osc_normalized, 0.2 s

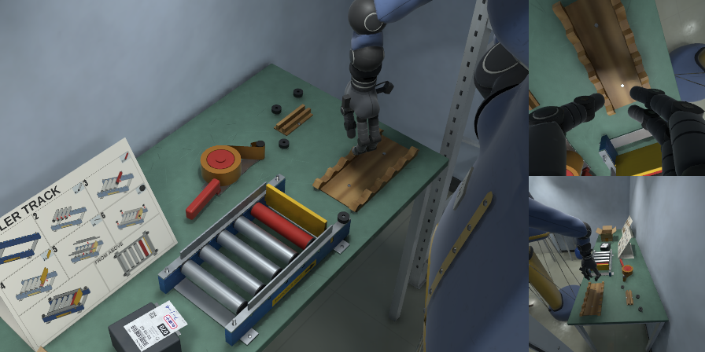R 343 -635 154, -1 0 -100, -56 83 0, 34, tips 0 -29 176, 15 28 178, -15 28 178. Base. Camera 296 779 1460, 14 -68 -72, -98 -20 1

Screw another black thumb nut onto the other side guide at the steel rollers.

[0.140, -0.207, -0.016, 0.003, 0.002, 0.037, 0.54, 0.000, 0.000, 0.000, 0.000, 0.000, 0.000, 0.000, 0.000, 0.000, 0.000, 0.000, 0.000]
